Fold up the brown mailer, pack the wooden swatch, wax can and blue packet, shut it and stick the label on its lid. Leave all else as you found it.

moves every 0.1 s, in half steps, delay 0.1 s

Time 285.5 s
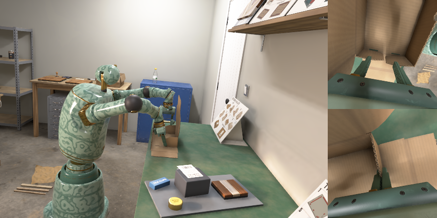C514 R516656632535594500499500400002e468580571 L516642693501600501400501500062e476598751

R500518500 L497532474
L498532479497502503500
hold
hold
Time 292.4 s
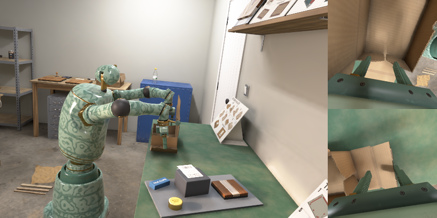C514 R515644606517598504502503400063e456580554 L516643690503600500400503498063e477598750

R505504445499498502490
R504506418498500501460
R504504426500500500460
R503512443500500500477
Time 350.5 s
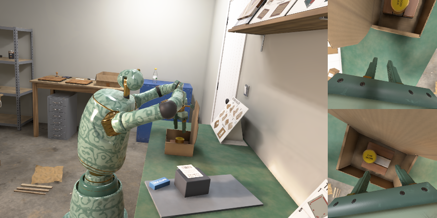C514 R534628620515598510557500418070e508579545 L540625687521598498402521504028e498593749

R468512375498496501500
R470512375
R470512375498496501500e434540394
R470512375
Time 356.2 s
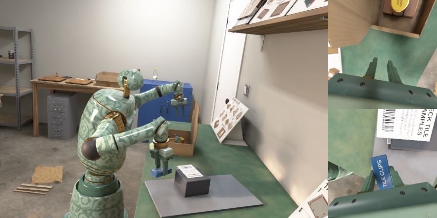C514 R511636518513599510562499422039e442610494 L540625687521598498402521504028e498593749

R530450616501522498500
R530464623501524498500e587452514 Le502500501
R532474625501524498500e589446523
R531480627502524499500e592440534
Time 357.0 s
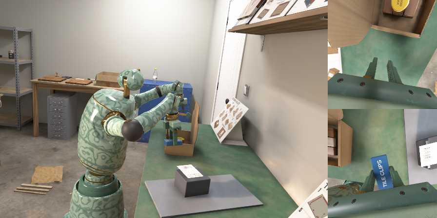C514 R524624569515599504533499406039e482587509 L540625687521598498402521504028e498594749

R531494627501524496500
R531496629502524499500
R531502627502524499500
R531512627503524497500
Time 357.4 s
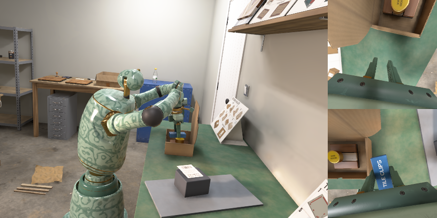C514 R531623595516599501515498401039e499577531 L540625687521598498402521504028e498594749

R530524625503522497500
R526548609501520498500
R520574591501516498500
R512602553503508497500e541558547 Le500502500
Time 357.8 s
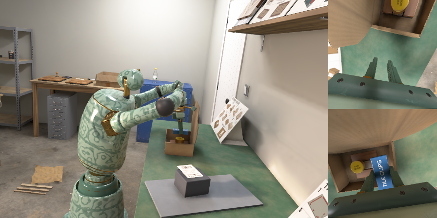C514 R537631620516599497499498400039e510576554 L540625687521598498402521504028e498594749

R503614519e534572512
R498588501502500499500e521556498 Le498496499
R498552499
R499518502
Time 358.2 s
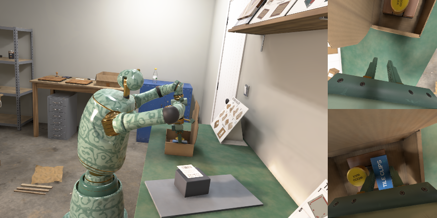C514 R538651624517599498497499400039e515588555 L540625687521598498402521504028e498593749

hold
R498508499
hold
R500500500500500500500
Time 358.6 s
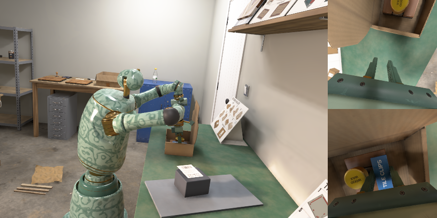C514 R538651624518598499496499400039e515588555 L540625687521598498402521504028e498593749

hold
hold
hold
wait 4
R498498499500500500513 L500496492498502501512
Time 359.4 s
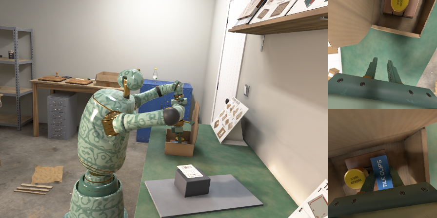C514 R538651624518598499496499400039e515588555 L540625687521598498402521504028e498593749

L507476454481504501500
R500496500 L514456413465506501500
R500476500499500502500 L517448393458508503500
R498448499 L517448395458508503500
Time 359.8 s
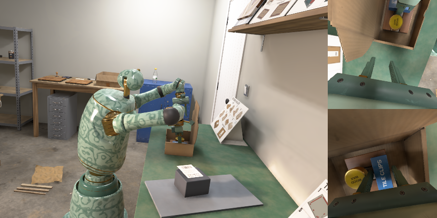C514 R538649624517599499496499400052e515586555 L543617672519596477402520504040e503593744

R496412499 L510466434473504501500
R488392492501498498500 L501486475488502499500
R455408475502482494500
R424440454503466490496
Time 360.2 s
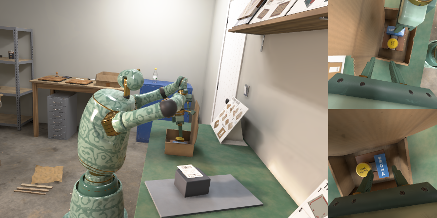C514 R534630622519598500502500400052e509575551 L544613664518592465402521504040e506594741

R407472439503458488500e460500404
R402494433504454487496
R409504425504450487500
R427508413506446485496
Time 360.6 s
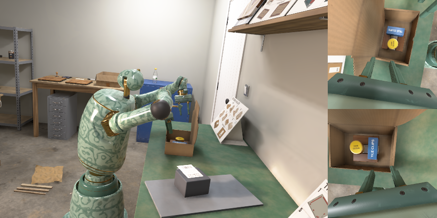C514 R514627608528595511535501406044e499577530 L545613664518592465402521504040e506594741

R473512401506444485500
R525516397504444487500
R565516408503448488500
R591516426504452487500
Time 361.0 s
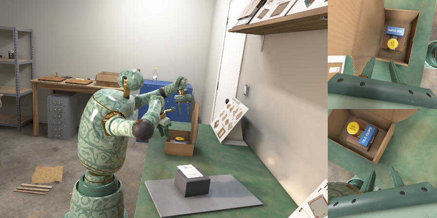C514 R517629588531591528569499428040e482598506 L544613663518592465402521504040e506594741

R608514447504454487500
R617512466504452485500
R625510485504452485500
R626510495504456485500
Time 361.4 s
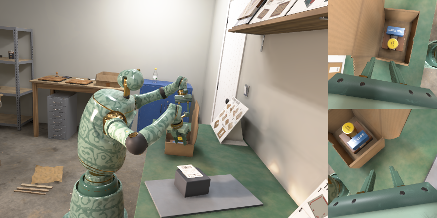C514 R541631580528586542589493456040e483608505 L544613663518592465402521504040e506594741

R624508501504456485500
R624508503504456485500
R624508503504458485500
R615508503504460487500
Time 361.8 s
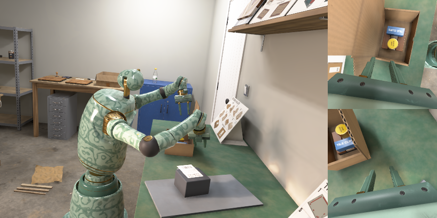C514 R568631580521582553598484486040e498613517 L544613663518592465402521504040e506594741

R570508503503474490500
R525504501
R502502499
L498498499
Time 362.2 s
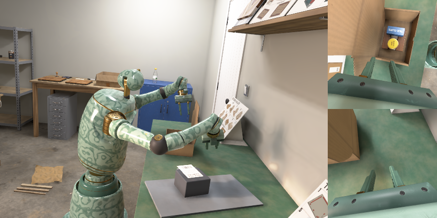C514 R577632581518580557598480497040e504614525 L544613663518592465402521504040e506594741

hold
hold
R498494499 L498494499
R498484499e498490506 L496484501e494484498
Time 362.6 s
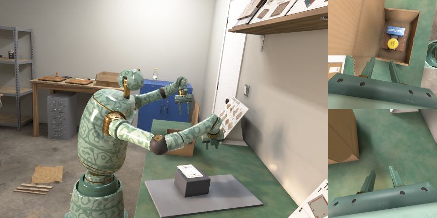C514 R577632581519580556598479497040e504614524 L545613663518592465402521504040e506594740

R498470501498500499500e497478512 L496470501e490468497
R496456501e496468515 L494456500501500498500e487458496
R496448501e495464517 L494448498e488454492
R498452499e493462517 L498454499e488456492
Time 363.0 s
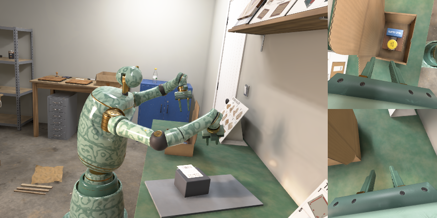C514 R577623581519581556598479497040e504607527 L544604664519592465402521504040e504586740

R498460501501500498500e494462515 L498460499e487458494
R498460499e492460514 L498460499e487458496
R498456499e493456517 L498456499e487456494
R499456502e495456519 L500456500e487456494
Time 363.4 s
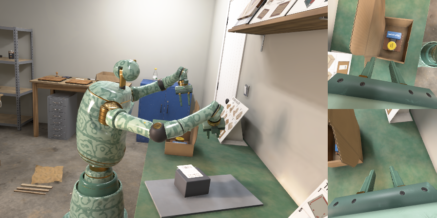C514 R577614581519580556598478497040e502598531 L544595663519592465402521504040e501576738

R500458500e495456519 L500458500e489458495
R500456500e495454519 L500456500e489456495
R498458499e495454519 L498456499e489456495
R498458501499500502500e496454522 L498456499e489456495
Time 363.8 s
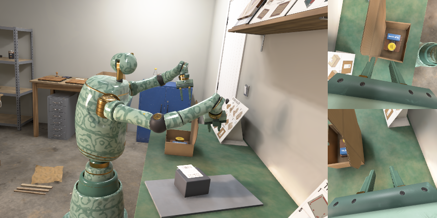C514 R577605581519580556598478497040e501589535 L544586663519592465402521504040e499567737

R500458500e496456522 L500458500e489458495
R500462500e497460520 L502462501e491462493
R500466500e495462519 L502464501e493464494
R500472500e495464519 L500470500500500500500e493466496
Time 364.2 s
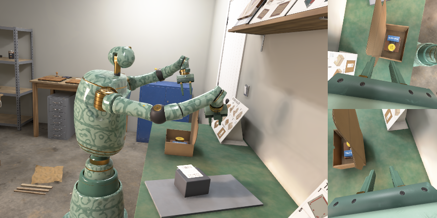C514 R577597581519581556598479497040e500580540 L544577663519592465402521504040e497558735

R500480500e497476518 L500482500e494476498
R500496500
hold
hold
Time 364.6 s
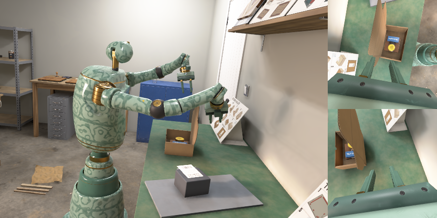C514 R577595581519581556598479497040e500577542 L545576663518592465402521504040e496555735

L498496499500500500500
R498494501500500500500
B498500500
B488502500
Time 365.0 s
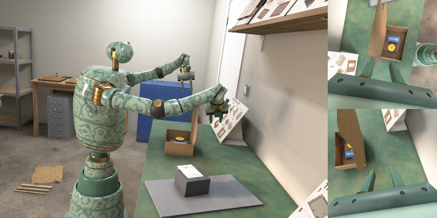C514 R577595581519581556598479497040e500577542 L544575663518592465402521504040e496555735

B473506500
B459509499
B454510498
B459511497
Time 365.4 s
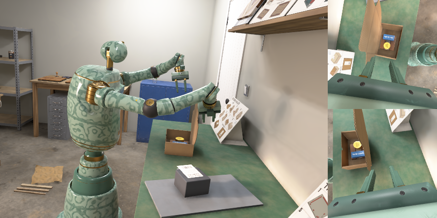C514 R562594584519581556598479497040e485576545 L529575667518592465402521504040e481555738

B470507500
B487503500
hold
L505500497
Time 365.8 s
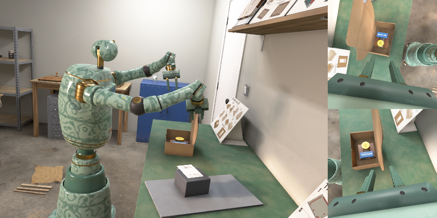C514 R554594586519581556598479497040e477577548 L522575669518592465402521504040e474555741

hold
hold
hold
hold
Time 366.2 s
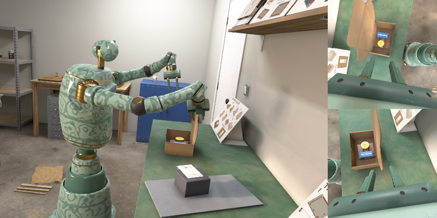C514 R554594586519581556598479497040e477577548 L522575669518592465402521504040e474555740

hold
R498522499 L535524510
R496548499502500501500 L570548517
R498576499 L588560520
